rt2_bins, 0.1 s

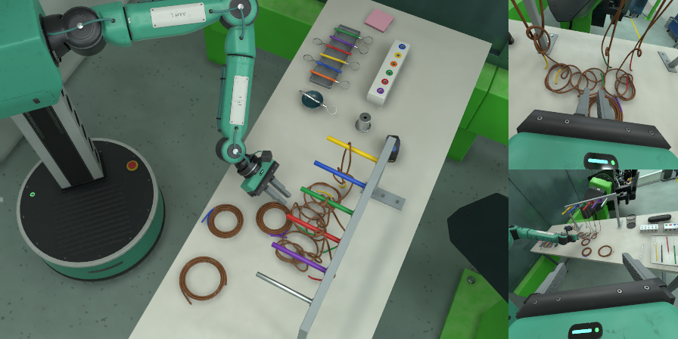R 549 -28 1291, 20 88 -44, 93 -31 -20, 110. L 530 643 937, 62 54 -57, 66 -76 1, 15. Camera 1164 370 2454, -44 13 -89, 31 95 -1

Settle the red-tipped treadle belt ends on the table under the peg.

0 128 128 128 128 128 128 0 140 117 126 127 128 123 221
